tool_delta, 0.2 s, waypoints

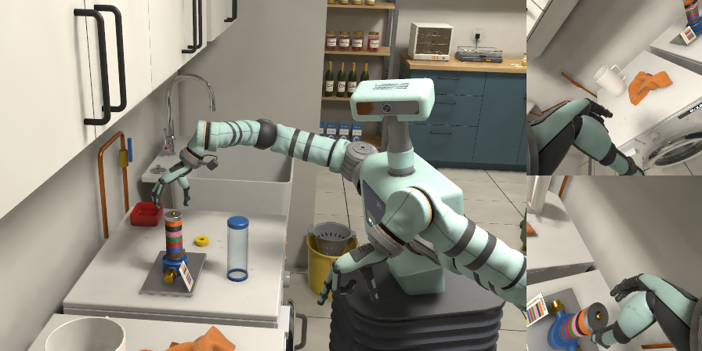R -225 615 1390, 0 100 0, -96 0 -28, 56, tips 13 5 105, 20 74 106, 5 74 105. L 165 565 875, 0 100 0, 99 0 16, 61, tips 13 10 103, 13 -89 104, 5 -37 63. Base. Camera 832, 1 36 93, 100 -2 0

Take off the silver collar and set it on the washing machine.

R500500518500500500496t500504500i500498500m500497500 L500500500500500500499t500500500i500500500m500500500 B500500500
